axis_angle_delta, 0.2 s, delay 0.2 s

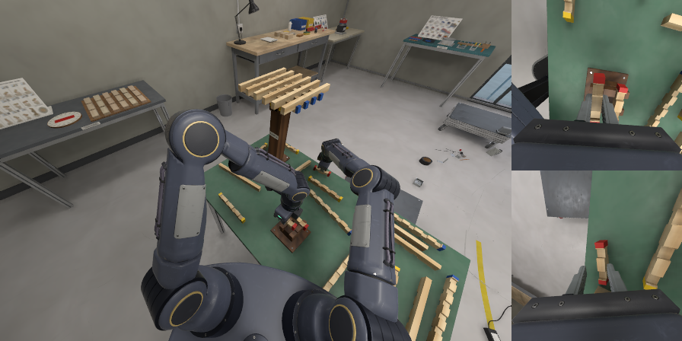R 755 -237 58, 36 -15 -92, -85 36 -39, 38. L 359 -42 141, 0 0 -100, 85 -53 0, 17. Base. Camera 50 14 772, 64 13 -76, 20 -98 0

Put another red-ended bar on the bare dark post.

right position: 0.0 0.0 0.0; rotation: -0.59 -0.81 0.08 0.1
left position: -1.3 -2.6 -2.2; rotation: -0.07 0.04 -1.00 4.4; gripper: 0.0
base: 0.0 0.0 0.0
